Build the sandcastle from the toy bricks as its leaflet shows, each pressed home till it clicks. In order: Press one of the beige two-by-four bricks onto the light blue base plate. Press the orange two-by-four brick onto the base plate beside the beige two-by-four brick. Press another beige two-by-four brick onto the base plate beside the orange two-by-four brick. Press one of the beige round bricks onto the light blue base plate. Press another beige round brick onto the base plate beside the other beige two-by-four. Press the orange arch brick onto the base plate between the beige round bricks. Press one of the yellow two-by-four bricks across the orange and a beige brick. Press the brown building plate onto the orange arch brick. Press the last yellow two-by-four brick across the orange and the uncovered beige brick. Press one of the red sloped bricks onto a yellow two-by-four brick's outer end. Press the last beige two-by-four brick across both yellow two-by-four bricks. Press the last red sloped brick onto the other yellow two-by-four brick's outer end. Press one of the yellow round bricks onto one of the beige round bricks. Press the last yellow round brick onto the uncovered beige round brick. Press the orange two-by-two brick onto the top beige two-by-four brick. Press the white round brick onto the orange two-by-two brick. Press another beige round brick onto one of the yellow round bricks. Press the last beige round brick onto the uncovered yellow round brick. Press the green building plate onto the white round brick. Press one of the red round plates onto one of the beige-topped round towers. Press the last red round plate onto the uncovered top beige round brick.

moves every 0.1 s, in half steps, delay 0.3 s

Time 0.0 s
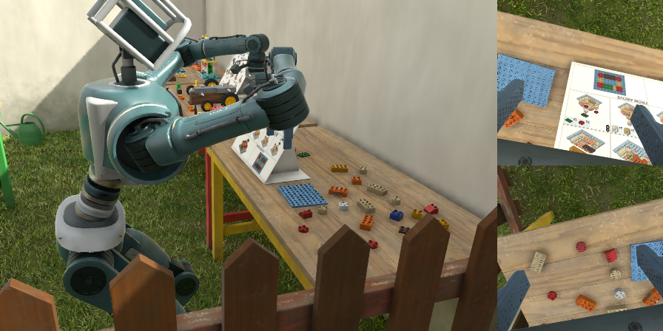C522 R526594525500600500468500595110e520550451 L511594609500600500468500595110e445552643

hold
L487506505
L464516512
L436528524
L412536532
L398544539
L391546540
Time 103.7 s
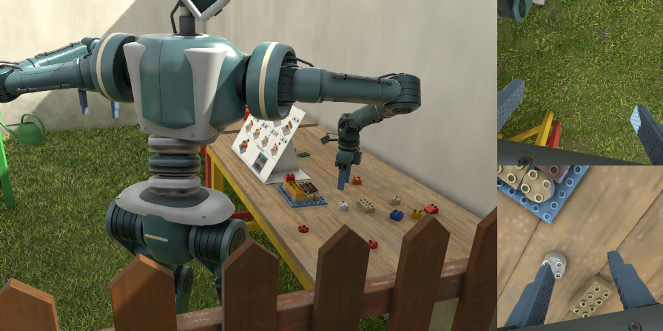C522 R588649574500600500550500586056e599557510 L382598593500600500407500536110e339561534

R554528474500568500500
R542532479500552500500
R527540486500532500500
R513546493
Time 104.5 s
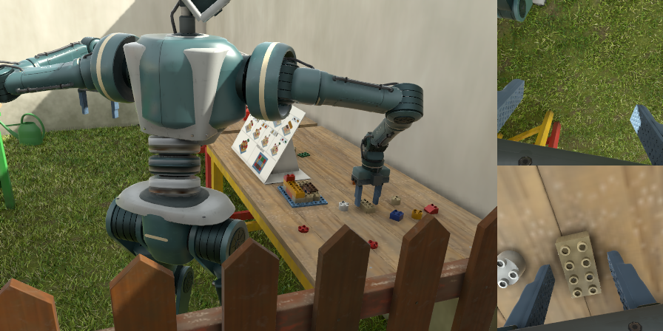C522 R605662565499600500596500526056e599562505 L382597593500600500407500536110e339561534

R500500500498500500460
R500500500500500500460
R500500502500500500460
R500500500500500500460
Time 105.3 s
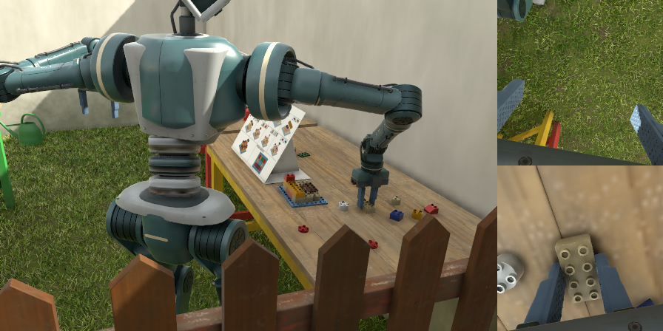C522 R604663565500600500596500527031e599562506 L382598593500600500407500536110e339561534

R485460509
R458448521
R428450533
R401458547498502500500
R392468553
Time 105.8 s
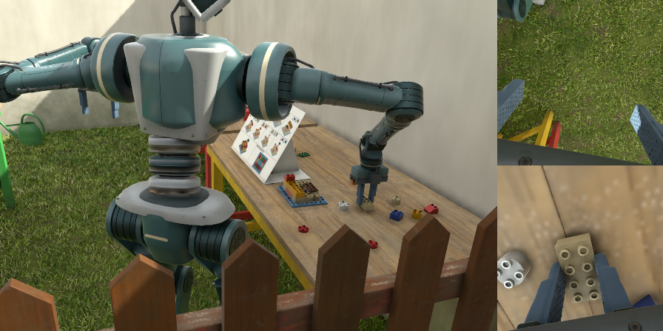C522 R603659566500600500596500527031e599560505 L382597593500600500407500536110e339561534

R388472552e490496561
R384474548500502502500e485496567
R385470540e481496569
R388466532
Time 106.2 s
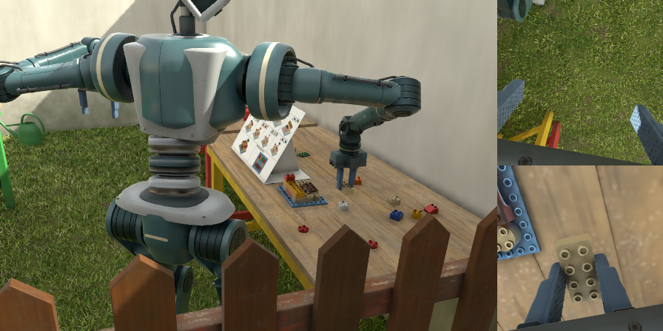C522 R585650575500600499597500526031e598559511 L382598593500600500407500536110e339561534

R398470519
R413480508
R438500502
R464520502
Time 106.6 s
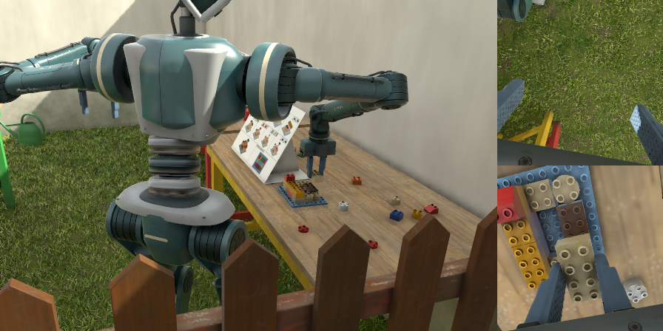C522 R561644584500600500597500525031e595558525 L382598593500600500407500536110e339561534

R484522501
R496512500
hold
hold
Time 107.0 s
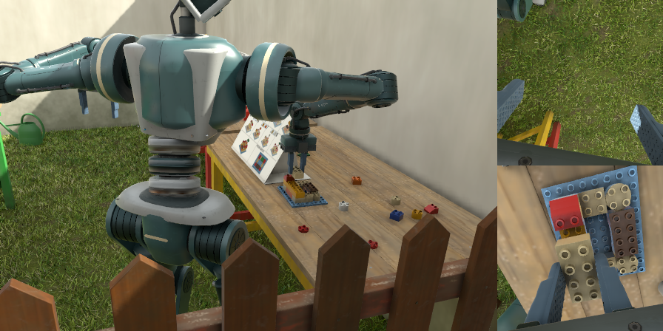C522 R547643585500600500597500525031e591559532 L382598593500600500407500536110e339561534

R500504500
R500508500
R500516500
R500520500
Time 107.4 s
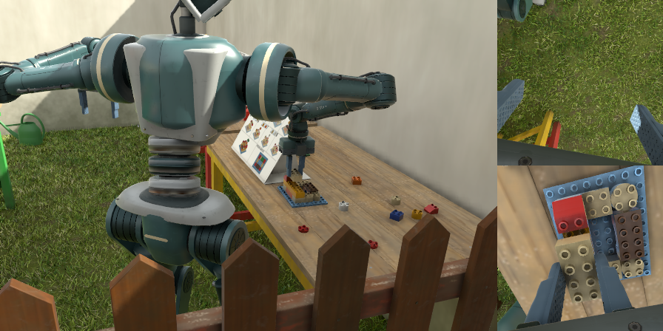C522 R546645585500600500597500525031e591560533 L382597593500600500407500536110e339561534

R500520502
R500516504
R500514504
R500512502
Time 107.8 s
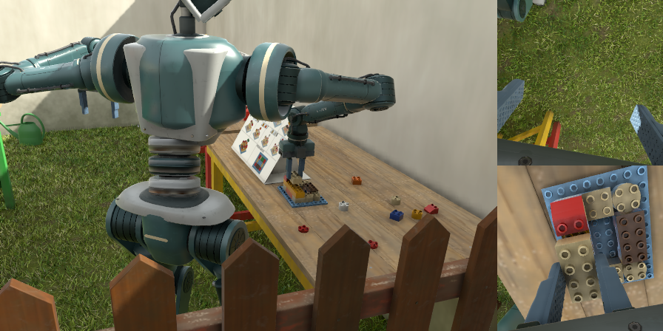C522 R546648585500600500597500525031e591562533 L382598593500600500407500536110e339561534

R500508500
R500506498
R500510498
R500516498
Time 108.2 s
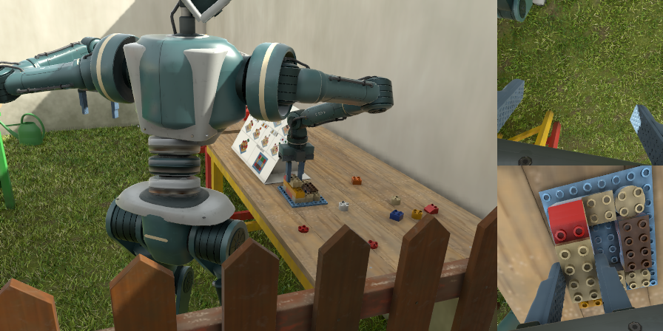C522 R546651586500600500597500525031e590563534 L382598593500600500407500536110e339561534

R500522496
R500528496
R500528496
hold
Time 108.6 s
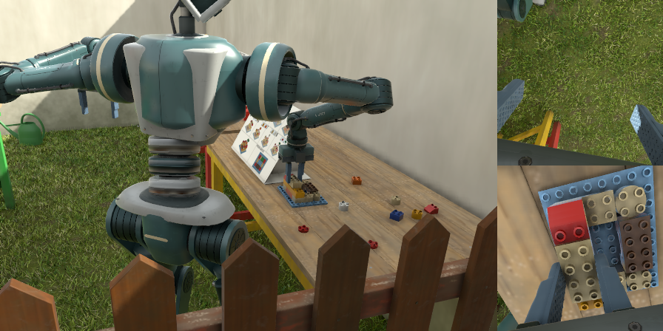C522 R546651586500600500597500525031e590564534 L382597592500600500407500536110e339561534

R500510496
R500502498
R500500498
hold
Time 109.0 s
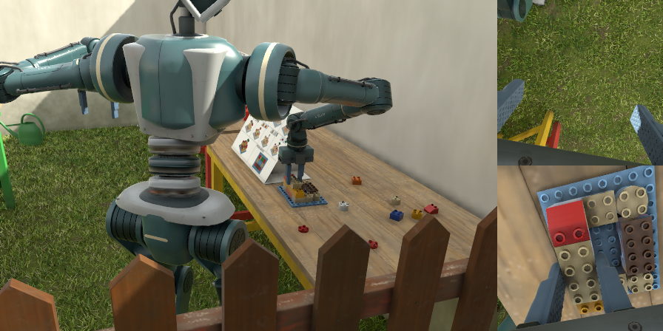C522 R546653586500600501597500525031e590564534 L382598592500600500407500536110e339561534

hold
hold
hold
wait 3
R500502498498500500512
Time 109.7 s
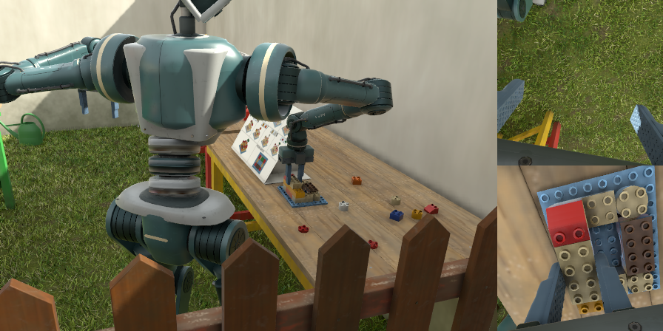C522 R546652586500600500597500525031e590564534 L382597593500600500407500536110e339561534

hold
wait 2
R500484500e502488500
R500456500500502500500e508472495
R514444501500508500513
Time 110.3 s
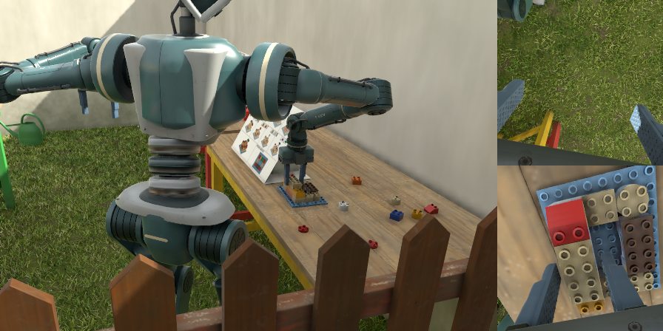C522 R546653586500600500597500525043e590565534 L382597593500600500407500536110e339561534

R536452500500514498500
R566476497500522496500
R595502492502530496500
R615518488502538494500
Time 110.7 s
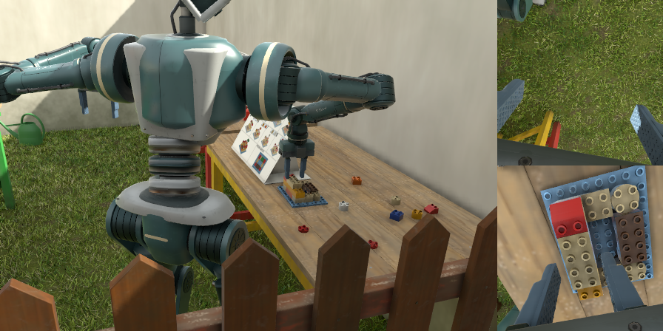C522 R547646586500600500597500523046e591560533 L382598593500600500407500536110e339561534

R620520482504544494500
R618516478505548492500e516496447
R616512472505550492500e514492449
R612508474507552492500e511492451
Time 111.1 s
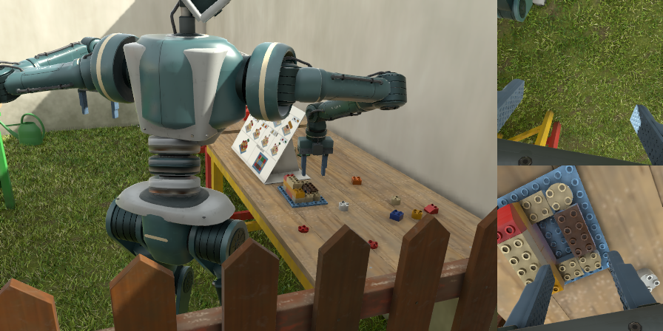C522 R565644584503600501600497502056e596559523 L382597593500600500407500536110e339561534

R614508472509554493500
R612508474509552493500
R614508474509554493500
R612510474509552493500
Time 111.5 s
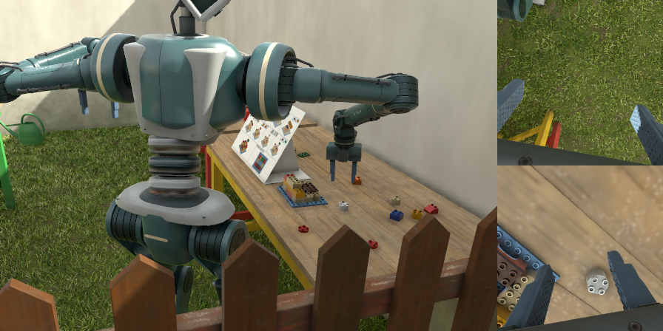C522 R590647578509600502594493466056e598557512 L382598593500600500407500536110e339561534

R614508474511552493500
R616508472511550493500
R616508472510548495500e498502496
R616510472510546495500e497508508
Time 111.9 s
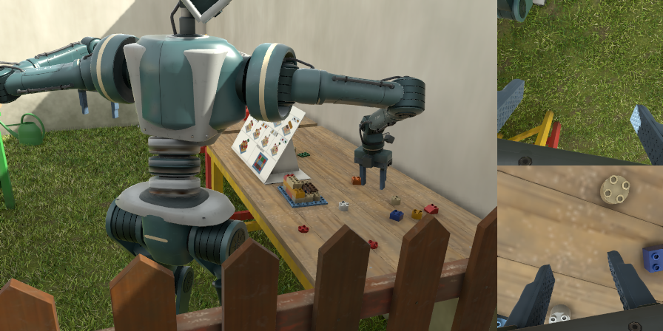C522 R614649572515599504573492432056e599558505 L382597593500600500407500536110e339561534

R620514472510542495500e495512520
R608524473510534495500
R588536480508526495500
R555546488504518496500
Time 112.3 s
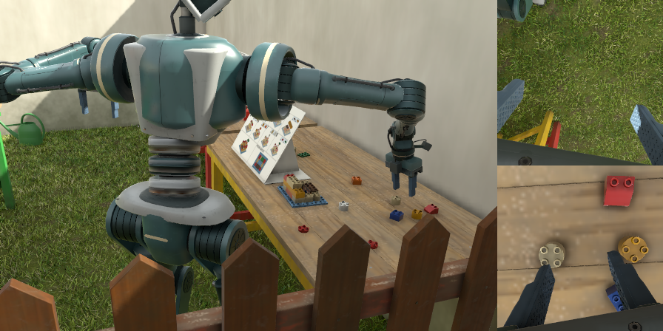C522 R635650567520598505548495412056e599559504 L382597593500600500407500536110e339561534

R524550496502508498500
R504540500
R500520500
hold
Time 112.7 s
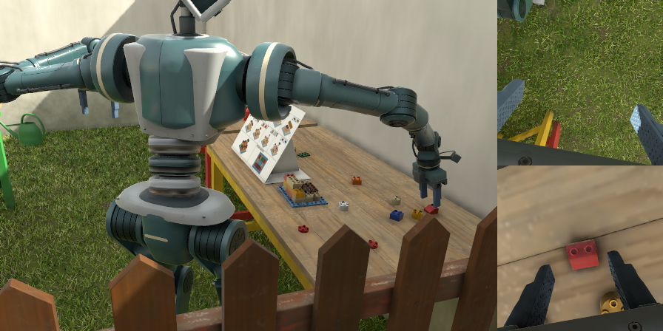C522 R655656561524597506526500403056e597566511 L382597592500600500407500536110e339561534

hold
hold
hold
R500500500500500500460
R500500500500500500460
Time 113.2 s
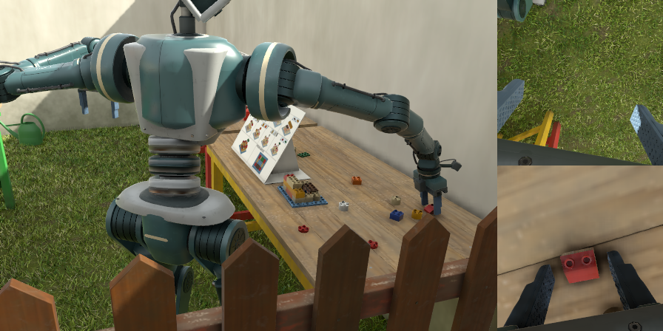C522 R657662561525597507524500403056e595571514 L382598593500600500407500536110e339561534

R498500500500500500460
R498500500500500500460
R500500500500500500466
hold
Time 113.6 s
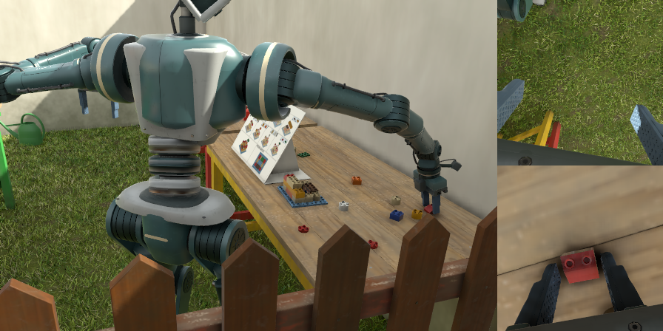C522 R657662561525597507524500403038e595571514 L382598593500600500407500536110e339561534

R500496500
R500472500
R496448502
R474438502500492502500
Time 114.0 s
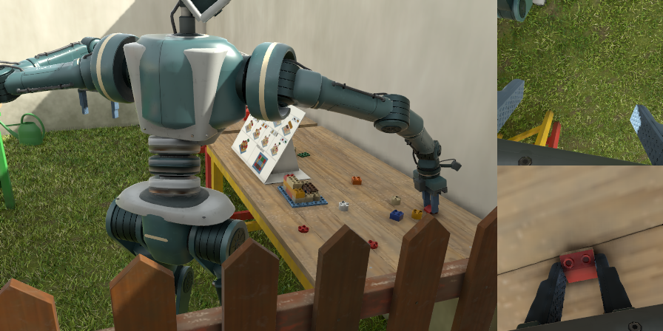C522 R657662561525597506524500403031e595571514 L382598593500600500407500536110e339561534

R444446504498480504500
R411458508496470504500
R389470512496460506500
R377478514496452506500
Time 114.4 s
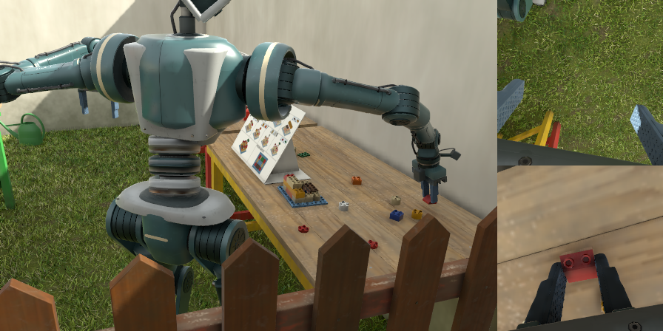C522 R653652561524597507528500404031e598564508 L382598593500600500407500536110e339561534

R377484514496450506500
R379488514498446506500
R383490512498444506500
R383490512500444506500
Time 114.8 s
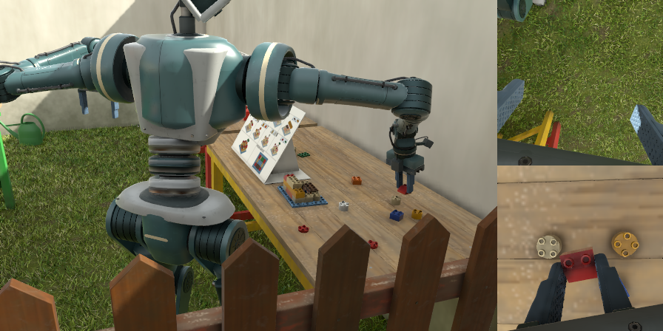C522 R631646564519598511555498417031e600557497 L382598593500600500407500536110e339561534

R385492512502444504500
R385492512502442502500e502492502
R387492512502444502500
R387490514504446502500
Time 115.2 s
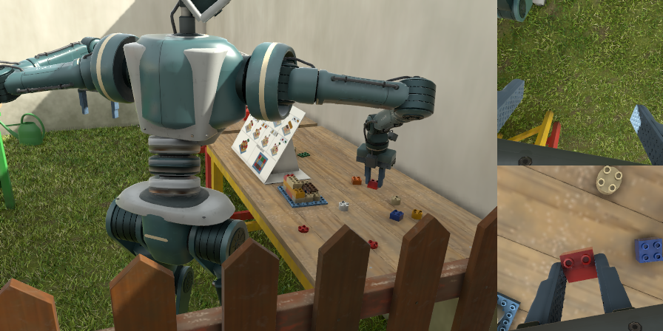C522 R606644567510598515583500445031e600556492 L382598593500600500407500536110e339561534

R383492510504446502500
R381494512506448500500
R381496512506452500500
R387500512506460500500
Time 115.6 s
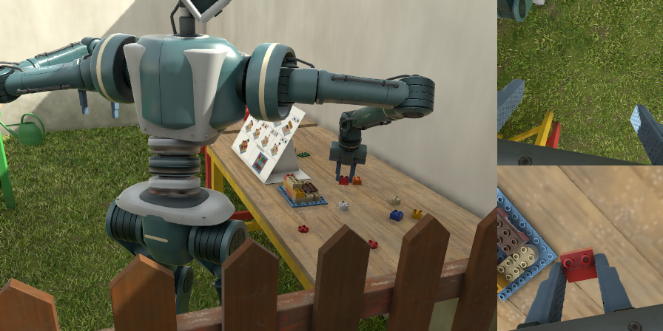C522 R582642570502598520598501483031e600555493 L382598593500600500407500536110e339561534

R399506509506468500500e496510554
R425514507504478500500e495512548
R452518505502486500500
R476514502
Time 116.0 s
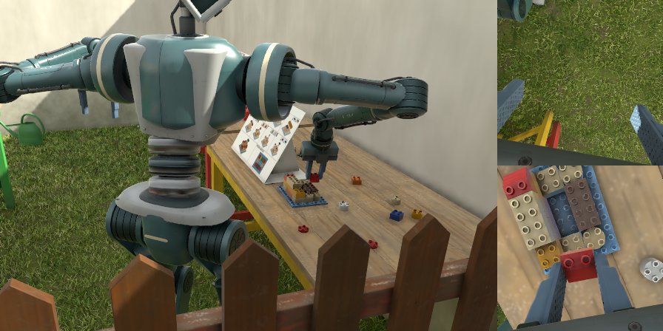C522 R558642573496597524599501515031e600558501 L382597593500600500407500536110e339561534

hold
hold
hold
hold
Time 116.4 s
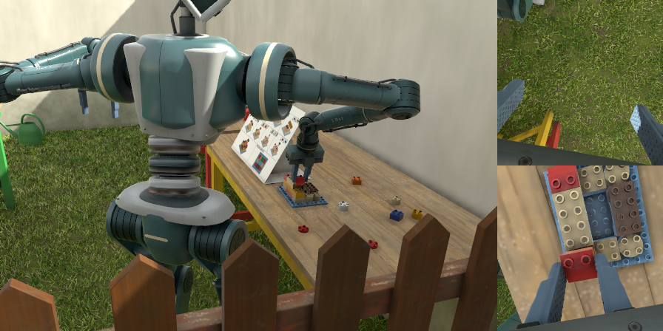C522 R549644574494597525597500524031e599560509 L382598593500600500407500536110e339561534

R502504498500498500500
R504508498
R502514498
R500518498
R500518500
R500516504
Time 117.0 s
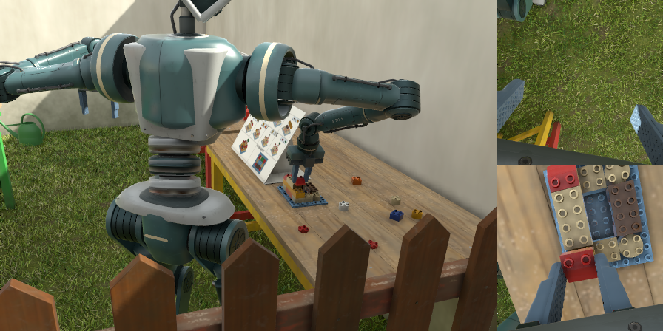C522 R550645574493597525597500525031e599560509 L382598593500600500407500536110e339561534

R500514504
R500512500
R500508498
R500506500
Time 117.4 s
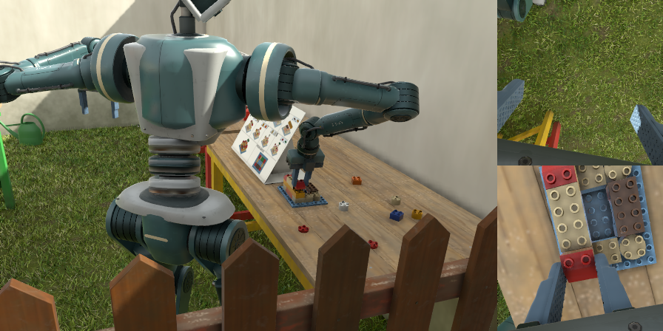C522 R550649574493597525597500525031e598562510 L382597593500600500407500536110e339561534

R500510500
R500514500
R500516498
R498520498
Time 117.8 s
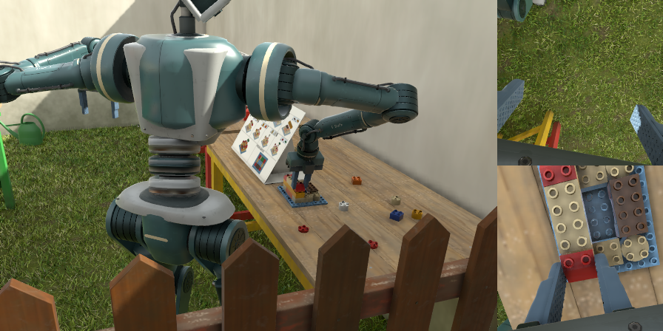C522 R550651574493597524597500525031e598563511 L382597593500600500407500536110e339561534

R498518496
R500516498
R500508498
R500502498
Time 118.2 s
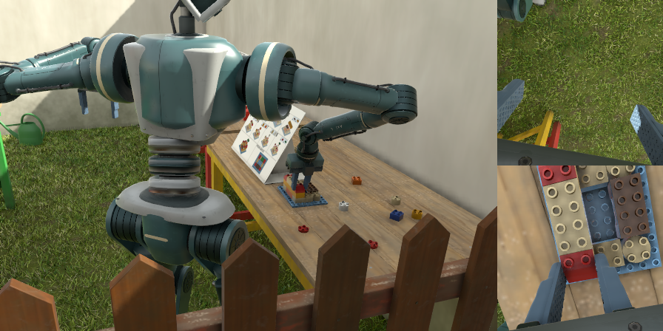C522 R550652574493597525597500525031e598564511 L382597592500600500407500536110e339561534

R500500500
hold
hold
R500500500500500500512
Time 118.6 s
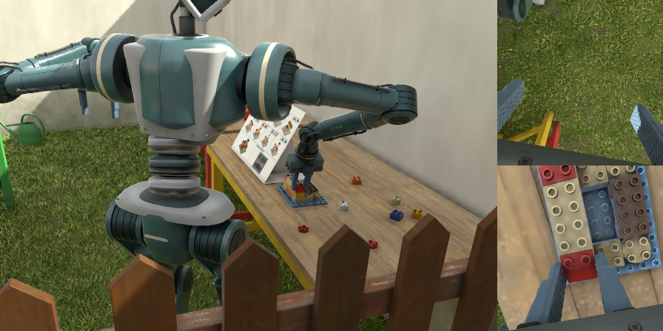C522 R550652574494597525597500525031e598564511 L382598593500600500407500536110e339561534

hold
hold
hold
R500496500
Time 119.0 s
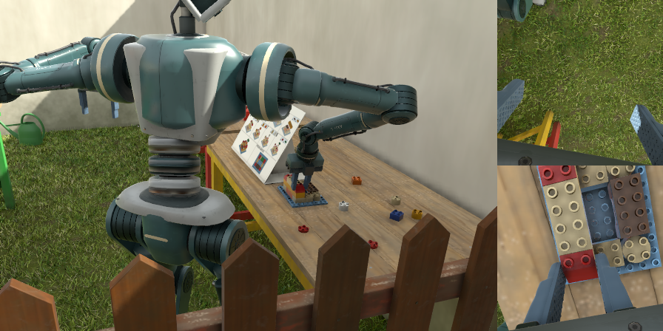C522 R550652574494597525597500525036e598564511 L382597593500600500407500536110e339561534

R502476500
R510454497498498500513
R541454491496494496500e510464467
R575468485494488494500e509464453
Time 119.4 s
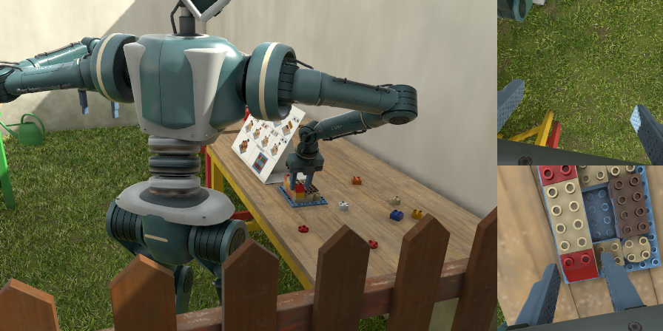C522 R550651574494597525597500525043e598564511 L382597593500600500407500536110e339561534

R608486479493482491500e506472440
R626500475491478489500e504478440
R634508473489474487500
R632512473487470485500
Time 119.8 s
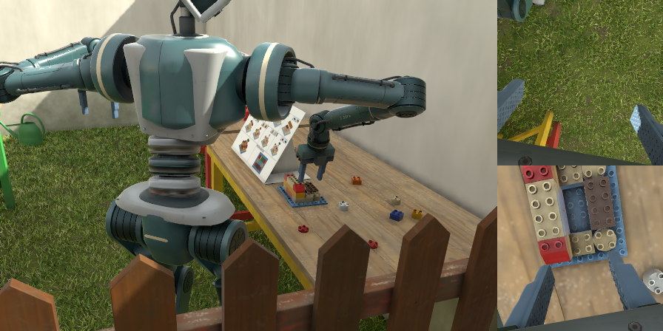C522 R560643571495597522595498531056e599558504 L382598593500600500407500536110e339561534

R630514471485468485500
R628516473483468487500
R630518471483468487500
R630518473485468489500
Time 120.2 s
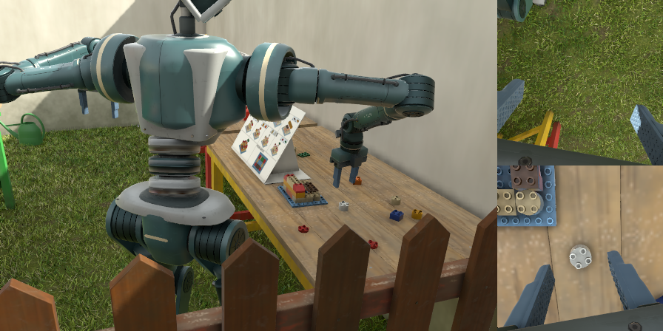C522 R588644565500599512587494549056e600554494 L382598593500600500407500536110e339561534

R632520471485470491500e500504524
R628520475485472491500e501508540
R620524474487476491500e499510542
R604528477488480493500
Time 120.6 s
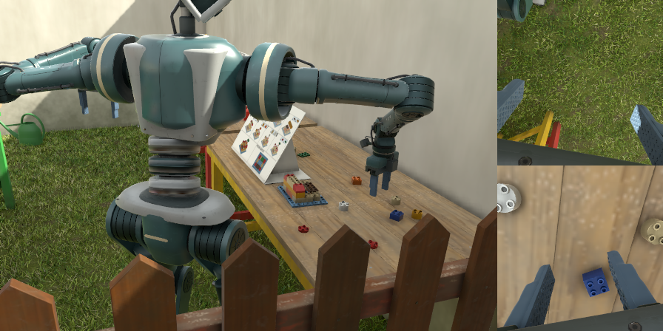C522 R615648559505600501574495568056e600555494 L382597593500600500407500536110e339561534

R575530483492488495500
R547528491496492496500
R522516498498496498500
R508506501
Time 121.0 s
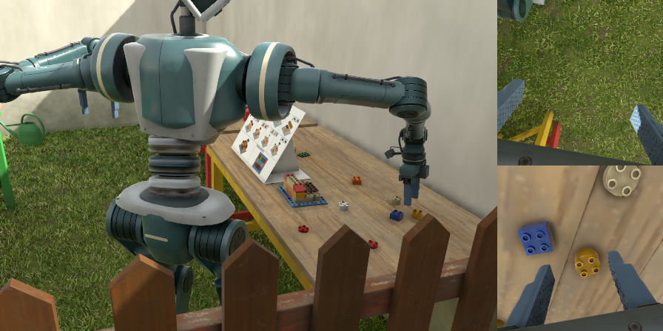C522 R638653553510599493562500579056e600557502 L382597593500600500407500536110e339561534

hold
R500500500
R500502500500498500500
R498516496500492500500
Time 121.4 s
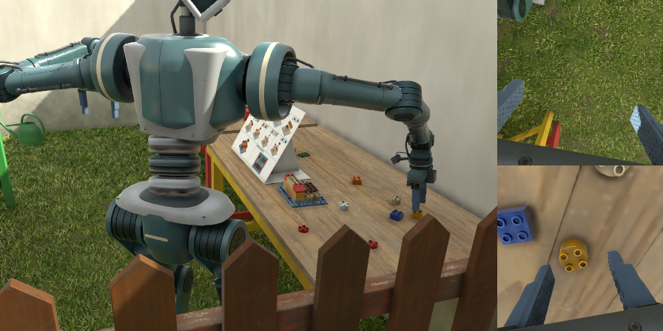C522 R643656553511599492560500580056e599561507 L382598593500600500407500536110e339561534

R494528494500486500500
R494532494500486500500
R496528496500488500500
R498516496500492500500
hold
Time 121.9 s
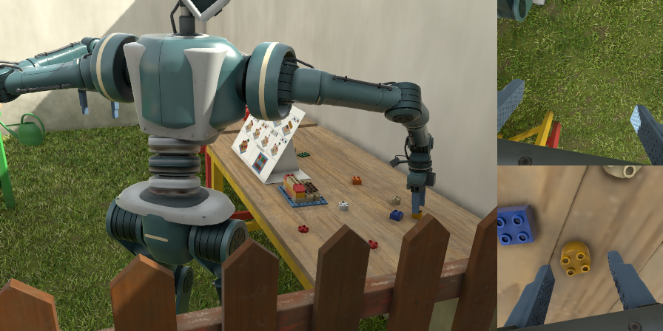C522 R642658552511599492557500582056e599562507 L382598593500600500407500536110e339561534

R500500500
R500500500
R500500500500500500460
R500500500500500500460
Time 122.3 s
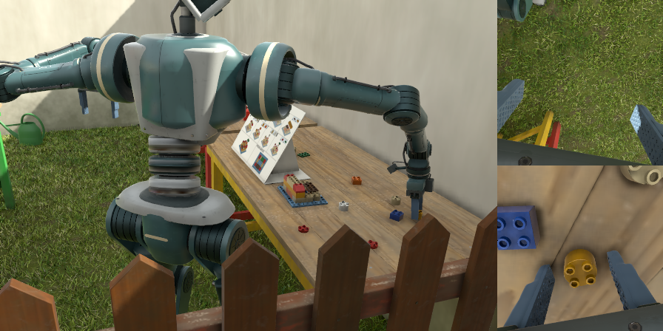C522 R642663551512599493551500586056e598563507 L382597593500600500407500536110e339561534

R500500500500500500460
R500500500500500500460
R500500500500500500466
hold
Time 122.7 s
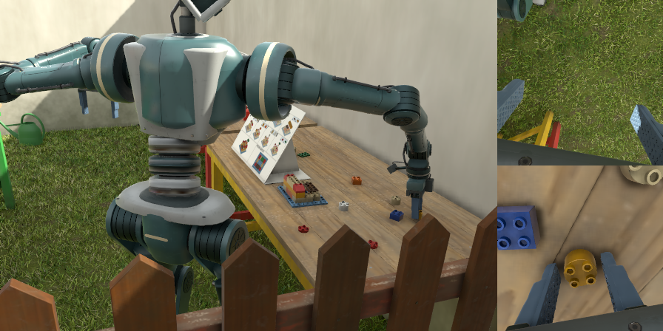C522 R642663551512599493551500586038e598564507 L382597593500600500407500536110e339561534

R500496500500498500500
R496476502500492500500
R490452505500484502500
R471440518500470504500
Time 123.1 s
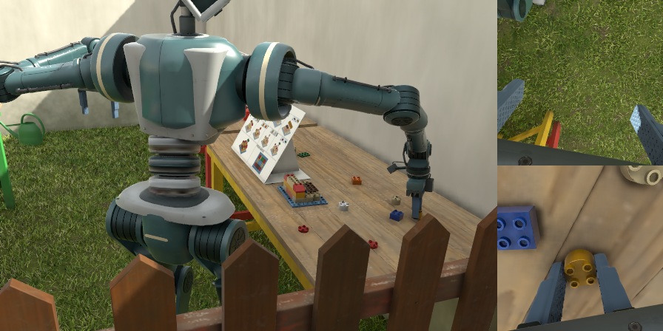C522 R642663551512599493551500586030e598564507 L382598593500600500407500536110e339561534

R448442530500456506500
R429460541498446506500
R421480547500442506500
R418494551500438506500
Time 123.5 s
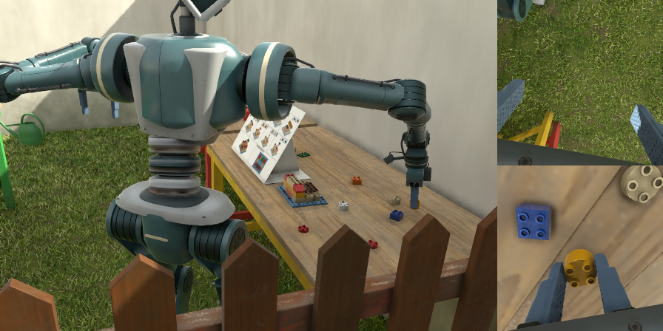C522 R639654553511599494540501592030e599559503 L382597593500600500407500536110e339561534

R418498549500436506500
R421500547500434506500e498496522
R423500545502432506500e498494524
R425498543502432504500
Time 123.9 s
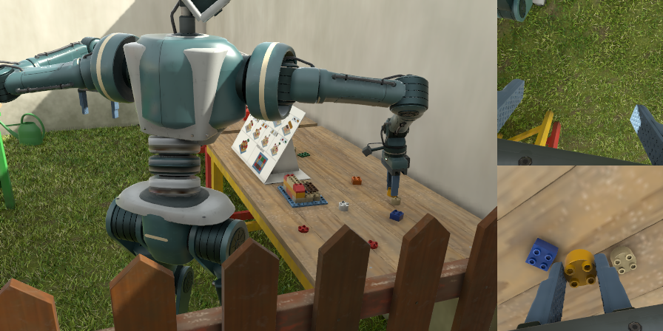C522 R623649562509600498499502600030e600556502 L382598593500600500407500536110e339561534

R427498543504434502500
R425498545504432502500
R425500543504432502500
R425500543504432500500
